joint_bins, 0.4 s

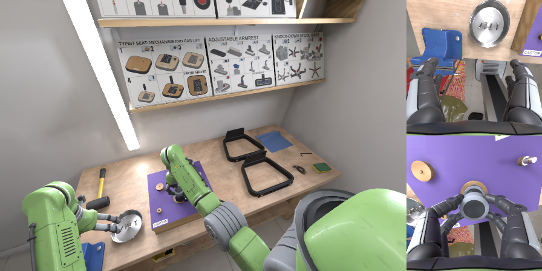R joints -14 -2 73 31 135 127 -102, 538 -84 162, 0 0 -100, -32 -95 0, 34, tips 19 -25 145, 18 25 145, -18 26 145, -18 -26 145. L joints 9 -31 91 56 114 155 -165, 445 253 226, 0 0 -100, 0 -100 0, 126, tips 18 74 147, 18 -74 147, -18 -74 147, -18 74 147. Torso joints 792. Base. Camera 112 -34 850, 71 -31 -63, -40 -92 0

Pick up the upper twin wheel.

129 130 123 129 131 124 130 40 128 128 128 128 128 128 128 128 128 128 128 128 128 128 128 128 128 128 128 255 128 128 128 128 128 128 128 128 128 128 128 128 128 128 128 128
